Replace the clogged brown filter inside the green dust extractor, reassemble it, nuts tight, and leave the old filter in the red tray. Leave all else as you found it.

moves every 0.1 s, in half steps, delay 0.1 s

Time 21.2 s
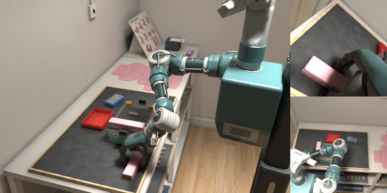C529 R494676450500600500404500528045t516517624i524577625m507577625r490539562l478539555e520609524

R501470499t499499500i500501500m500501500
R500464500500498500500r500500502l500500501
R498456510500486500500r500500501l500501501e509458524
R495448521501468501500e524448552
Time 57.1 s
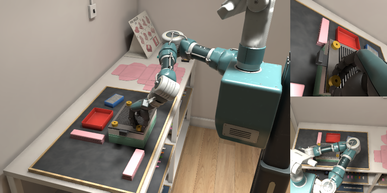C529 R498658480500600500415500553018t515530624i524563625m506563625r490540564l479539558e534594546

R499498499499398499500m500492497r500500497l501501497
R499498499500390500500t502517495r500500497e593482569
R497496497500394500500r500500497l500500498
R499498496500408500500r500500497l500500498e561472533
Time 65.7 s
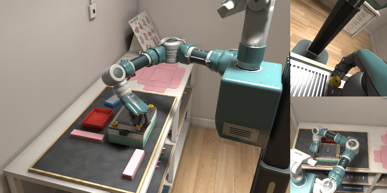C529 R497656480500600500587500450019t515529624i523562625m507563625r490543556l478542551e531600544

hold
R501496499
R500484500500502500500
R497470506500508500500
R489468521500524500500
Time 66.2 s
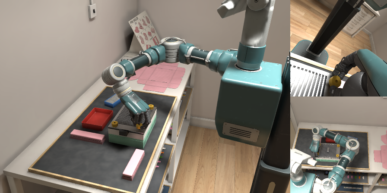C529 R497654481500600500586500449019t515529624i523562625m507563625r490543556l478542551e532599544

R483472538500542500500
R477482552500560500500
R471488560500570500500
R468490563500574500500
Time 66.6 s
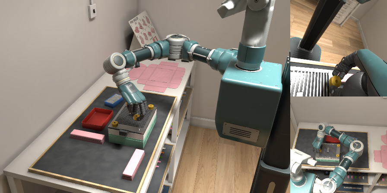C529 R493649490500600500562500422019t515529624i523562625m507563625r490543556l478542551e542598554

R468492563501574501500
R468496563501574501500
R468498563501574501500
R470500564501574501500t500512497m499495498
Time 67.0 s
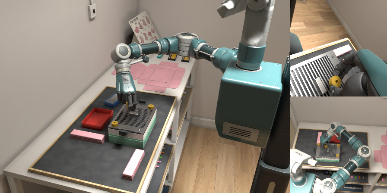C529 R486647505501600500511500401019t516529624i523562625m507563625r490543556l478542551e554599562

R470502564500574500500t500513496i499494498m499494497
R468504563500574500500t501515496i499493498m499493497
R468504563501574501500t501516495i499492498
R468508563501574501500t501515495
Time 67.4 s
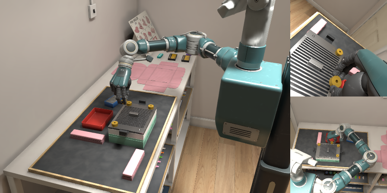C529 R479648520501600500456500410018t515529624i523562625m506563625r490543556l478542551e564599567

R470518564501574501500
R470534561503572500500
R471546560503570500500
R471552557501568501500
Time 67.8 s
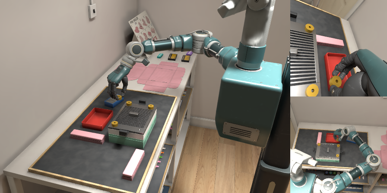C529 R473652533501600500419500441018t515530624i524562625m505563625r490543556l478542551e569598569

R474552554501564501500
R477550546501556501500
R481550538503548500500
R487554526503534500500
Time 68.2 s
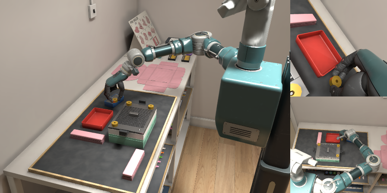C529 R466665546500600500401500489018t515530624i524562625m505563625r490543556l478542551e568601568

R493556513500518500500
R498546504500508500500t500512497i499493498m501494498
R501536499t500509497i499494498m501495498
R502524496t500509498e475452494
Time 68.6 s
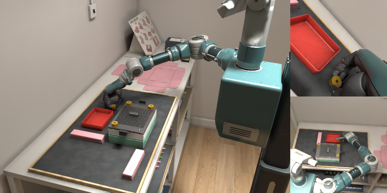C529 R465676549500600500400500502018t515529624i524562625m506563625r490543556l478542551e566606567

R500514497i499495498
Rt500512497
Rt501511497
R503500497
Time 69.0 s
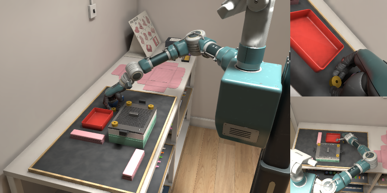C529 R464679549500600500400500502018t514528624i524561625m507563625r490543556l478542551e563599566

hold
hold
hold
Rt501505499i500498500m500498500
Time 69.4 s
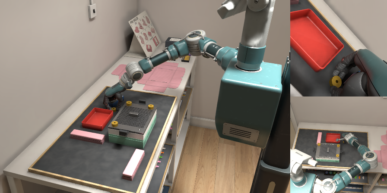C529 R464679549500600500400500502018t514529624i524561625m507563625r490543556l478542551e563599566

Rt499500500i500500501m500499500
Rt500499500i500501500m500501500
Rt500498500i500502500m500502500
Rt500498500m500503500
Rt500498500i500503500m500503500
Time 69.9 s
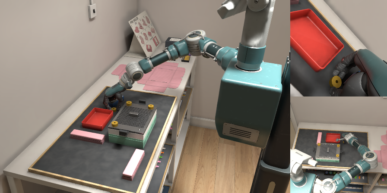C529 R465679549500600500400500502023t514526624i524563625m507565625r490543556l478542551e563599566

Rt500494500i500508500m500509500r500500503l501498502
Rt501495500i500509500r500499504l500499503
Rr500498507l501498506
Rl500499504
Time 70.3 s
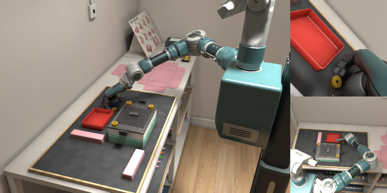C529 R465679549500600500400500502036t514521624i524571625m507572625r490542559l478541553e563599566

Rr499501503
Rr500500502l500500502
R502492496r500500502
R503482497m499500500r500499503l500500502
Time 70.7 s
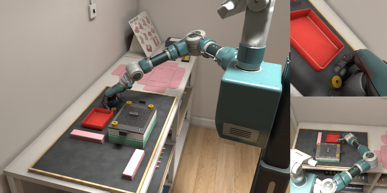C529 R465678549500600500400500502038t515520624i524573625m507574625r490541564l478540558e563599566

R502470496t500499500i500501500m500501500r500499501e497470497
R502464493500502500500r500499501
R501454480501508501500i500501500l501499501
R505446465501516499500
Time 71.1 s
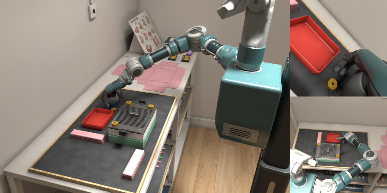C529 R465672548500600500400500504039t515520624i524574625m507574625r490540566l478540559e563594566

R509434445501526499500
R511424424500534500500
R513430408501542501500e467460479
R513446400501548501500e449462469
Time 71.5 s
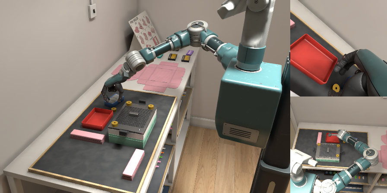C529 R467656533500600500404500529040t515520624i524574625m507575625r490540566l479539560e561585564

R513464394500550500500e432468457
R514478390499552499500e418478445
R515484387500552500500e409480429
R516490386500552500500
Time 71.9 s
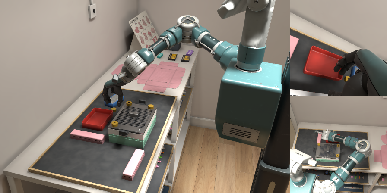C529 R470650509500600500422500563040t515520624i524574625m507575625r490540566l479539560e544579552

R514492393500550500500
R514500410500542497500
R509510434499532499500
R506518456500520500500
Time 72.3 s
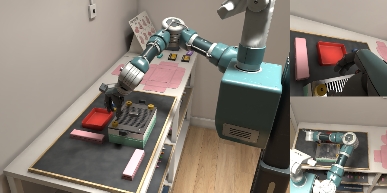C529 R472650490500600500446500584040t515520624i524574625m507575625r490540566l479539560e528580536

R505518476500512500500e480506473
Re492500488
hold
R501500499
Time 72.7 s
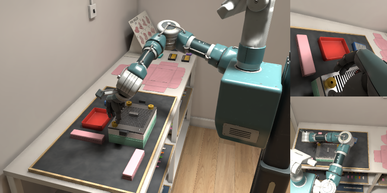C529 R473652487500600500450500587040t515520624i524574625m507575625r490540566l479539560e526581533

hold
R500504497
R500510500
R500516500
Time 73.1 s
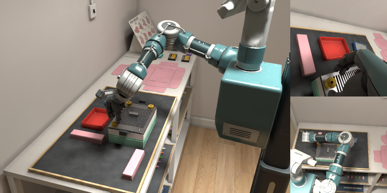C529 R473654487500600500450500587040t515520624i524574625m507575625r490540566l479539560e526581533

R501520499
R502518496t500502500i500499500m500499500
R500514497t501510499i499495499m499495499r500501498l500501499
R501510499t500502500i500498500m500498500r500501500l500501500
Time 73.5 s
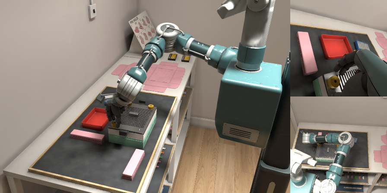C529 R472658488500600500450500587035t515522624i524572625m506573625r490540566l479539559e525584533

Rt501510498i499494499m500494498r500500498l500500499
Rt500496501i500501501m500500501r500500501l500500501
Rt500499501i500499501m500498501
Rt499495501i501497500m500497501
Ri500494500m500495500
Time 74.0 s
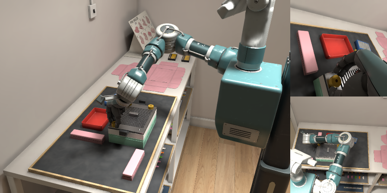C529 R473658488500600500450500587031t515524624i523570626m506570626r490540566l479539560e525584533

Ri500494500m500494500
Ri500495500m500495500
Ri500494500m500495500
Ri500496500m500494500
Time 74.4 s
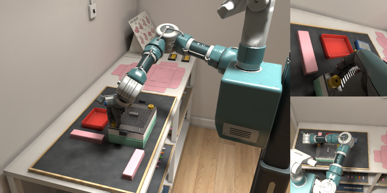C529 R473658488500600500450500587026t515522624i524563626m506563626r490541566l479539560e525584533

Rt500504500i499498499m500498499
Rt501512498i499495498m500495497r500500498l500500498
Rt502521495i498490496m499492495r500500497
Rt502523493i498488496m499489495l501500497
Rt502521493i498488495m499489495r500500497
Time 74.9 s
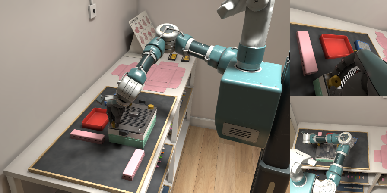C529 R472658488500600500450500587018t515528624i524561625m506561625r490541564l479540558e525584533

Rt502522493i498485495m500487495r500500497l501501498
Rl500500498
Rr500500497l500500498
Rl500500498
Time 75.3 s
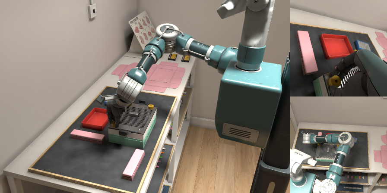C529 R473658488500600500450500587017t515528624i524561625m507560625r490540561l479540555e525584533

hold
R500498494500490500500r500501497l500501498
R500498494500450500500
R500498494499406499500e551484562
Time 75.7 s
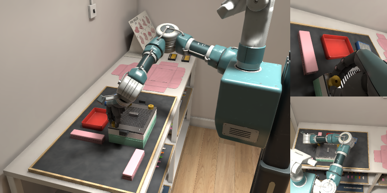C529 R472658488500600500438500578017t515528624i524560625m507561625r491541557l479541553e527584536

R502498496499384499500r499501499l500501498
R502498496500384500500e571496576
R502500496499416501500
R503500494499452501500t503523492r500501499
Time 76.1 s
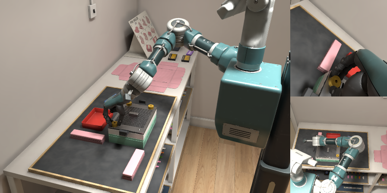C529 R472658488501600500401501513017t515528624i524560625m507560625r490542556l478542551e540582550

R503500494500478500500
hold
hold
R502498496500468500500t503521493i497487496e517492512
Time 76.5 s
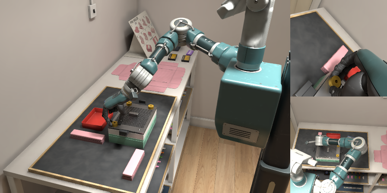C529 R472658488500600500400500504017t515528624i524560625m507560625r490543556l478542551e541582551

R502496496499436499500t503519494i497488496m499489495e528474515
R502496496499424499500t503518494i498489496
R502496496500432500500t502517495m499490496
R503496494499440501500i498489496m499491496
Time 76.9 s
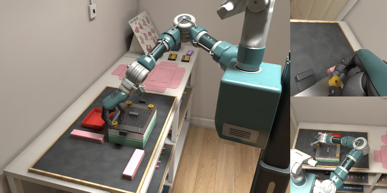C529 R472658488501600500408501461017t516528624i524560626m506560625r490543556l478542551e545578553

R503496494497442500500t501516495e501508504
R503496494499444499500i498490496
R503496494500440500500
R504496496500434500500i498491497m500492497
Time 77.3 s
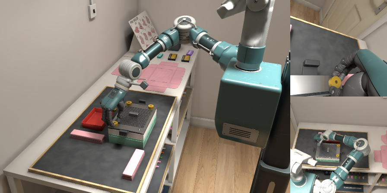C529 R472658487501600500437501422017t515527624i524560625m506560625r490543556l478542551e546584555

R504496496500430500500
R504496496500418500500t502516496e468558481
R504496499500404500500
R504498499500392500500e435534443
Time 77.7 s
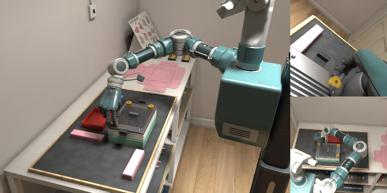C529 R472658487500600501493501400018t515527624i523561626m506560626r490543556l478542551e539597552

R504498499499386499500
R503498500500386500500e425508414
R501498501500386500500t500516495m500493496
R501498501501404499500
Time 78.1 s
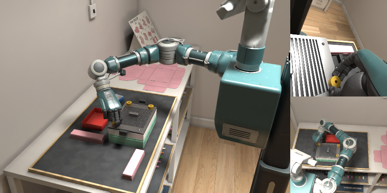C529 R472658487500600499570499429018t516527624i523561626m506559625r490543556l478542551e525600535

R500500500501438499500
R500498500t499508498i500495498m500496498
R500496500504506502500t500500501i500499500m500500501e499488499
R501494499504544502500t500499500i500501500m500501500
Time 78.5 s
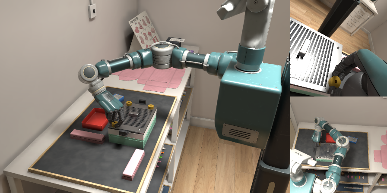C529 R472658487501600499585499448019t516527624i524562626m506561626r490543556l478542551e521600529

R501494499501586501500t500498500i499501500m500501500
R503496500501612501500t500498499i499502499m500502499e560498587
R503496500501620501500t501498500i499502500m500503500
R503498497501618501500t500493500i500510500m500512500r500500503l500499503e574480579
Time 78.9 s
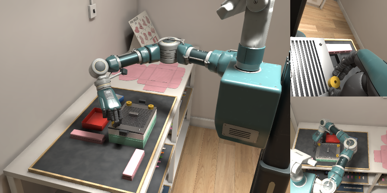C529 R472657487500600501527501404024t516524624i523564625m506563625r490543556l478542551e533599546

R500500494500614500500t499493500i501511500m500514500r500499504
R499498496499604501500t499496500m500509500r500498507l501498506e557456545
R499498496500584503500i501503500l500499504e540438525
R500498497500568503500r500500504l500500503e521430505
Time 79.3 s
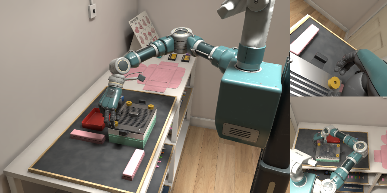C529 R472656487501600500454501411041t515518624i524574626m506575626r490541562l478540556e545589555

R500500497500564500500t500501500m500499500r500500502l500500502
R500500500500560500500r500500502
R500500500501556501500e499438479
R501500499500554500500r500500502l501500501e497472489
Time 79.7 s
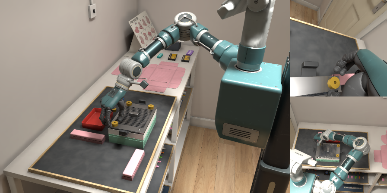C529 R472657487500600500420500440040t515519624i524574626m506574626r490541565l478540558e546573552

R501500499500552500500e498514504
R500500500500554500500e497540511
R500500500501572501500l500499501e488566511
R501498499501594501500i500498500m500499500
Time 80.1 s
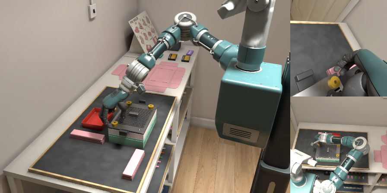C529 R472657488501600500404501472040t515519624i524574626m506574626r490541566l479540559e546576553

R503500497501608501500t500505500i500494500m500495500
R503502494501614501500i500494500
R500504494500618500500i500494500m500495500e424516423
R500504497501620499500t499504500i500493500m500495500
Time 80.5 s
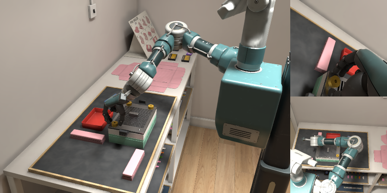C529 R472657488500600499420501560030t516524624i524568626m506569626r490541566l479539560e532585542

R503504497503588500500t499504500i500494500m501495500
R504502496503540500500t500504500i500493500m501495500
Rt500504500i500493500m500494500
Rt500504500i499499499m500500499
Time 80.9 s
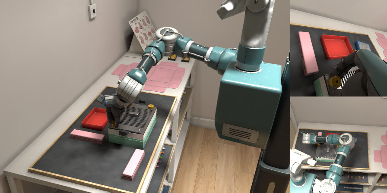C529 R472658488499600500450500587021t515527624i525561626m507564626r490541566l479539560e525588534

Rt500504499i499496498m500498499r500500499
R502500496500468497500t501511497i498493497m500495498r500500497l500501498e514488517
R501500499500420497500t501516495i498489497m499491497l501500497
R503498500499390499500r500500497l501501497e563484573
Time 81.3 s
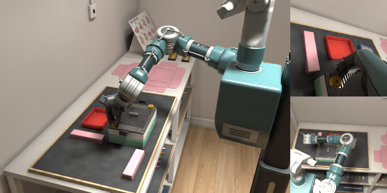C529 R472658487501600500428501569018t515529624i524561626m506563625r490541564l479539558e529586539

R503498500499382501500t501516495i498489497m500491497r500500497l501501497
R501498499499390501500m500492497r500500497e570498569
R499498499500404500500t500516495r500500497l500500498
R499498499500412500500i498488496r500500497l500500498e540482528
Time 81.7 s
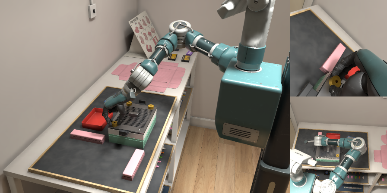C529 R472658487501600500400501504018t516529624i524561626m506563625r490541561l479540555e540585551

R499498499499422499500
R500498497499432499500i498489496m500493497r500501497l500501498
R500498497499438501500
R500496497499440501500
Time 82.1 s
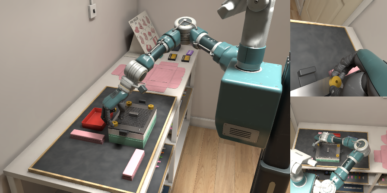C529 R472658487501600501416501445018t515528624i524560626m506562625r490541557l479541552e547582556

R500496497497438500500t500517495i498490497r499501499l500501499e500526506
R502498496499436499500
R502496496500436500500
R502498496500434500500
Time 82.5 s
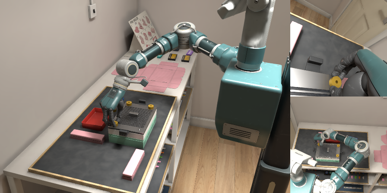C529 R472658487501600500445501417018t515528624i525560626m506562625r490542557l478542552e546587556

R503498497500418500500e463552475
R501498499500402500500
R501500499500392500500e435534440
R501500499500384500500e427516423
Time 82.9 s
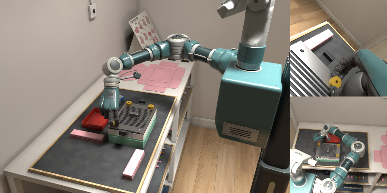C529 R473658487501600500506500400018t515528624i525560626m506562625r490542557l478542552e539599551

R501500499500380500500
R499500499500382500500e428500403
R500500497501410499500
R500500497503448500500t501515496i498492497m500494498r500501499l500500499
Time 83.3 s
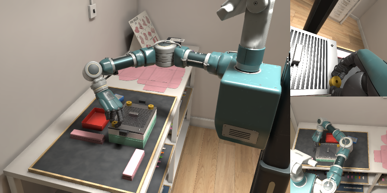C529 R473658488500600499583499444018t515528624i525560626m506562625r490542557l478542552e522601531

R500500497503486500500t500506499i499496499m500498499
R500498497503516500500t499500500i500501500m500501500r500499500l500500501
R500496497503556500500t499499500m500501500r500499501l500500501e526496539
R502494496501596501500t500499500i500502500m500502500
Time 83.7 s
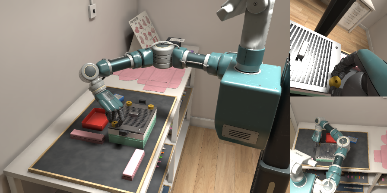C529 R472657487501600500576499435021t515527625i525562626m506563625r490542557l478542552e523600533

R503496497501616501500t500498500i500502500m500503500e565496590
R504500499503618500500t501496500i499504500m500505500
R502498496501614501500t501490499i499512499m500509500r500498503l500500501e573484574
R500496494501610501500t500493500m500508500r500499506l501498503
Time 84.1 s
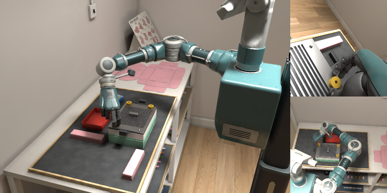C529 R473657487501600501500501400031t515522624i524567626m506569625r490541558l478542552e538598551

R499498496499596501500t500497500r500499506l501499503e551450540
R499500496499578501500t500501500l501498505
R499500499501568501500r500500502e518436505
R499500499501564501500r500500502l501499504
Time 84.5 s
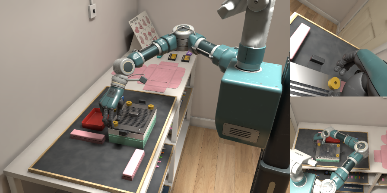C529 R472657487501600500441501419040t515519624i524575625m506574625r490540564l478539557e546586556

R500498500501560501500r500500502l500500502
R501498499500556500500r500500502e500454486
R501500499500556500500l500500501e500494497
R501500499500556500500e498530507
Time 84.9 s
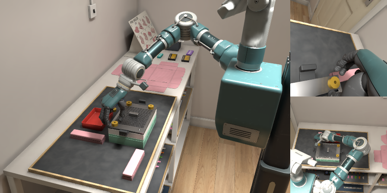C529 R472656487501600500416501446040t515519624i524575625m506574625r490540566l478539559e546576553

R500500500501566501500e493556510
R500500500501586501500e477568499
R501500499501600501500t500503500i500497500m500497500
R502500496500610500500t500505500i500495500m500495500
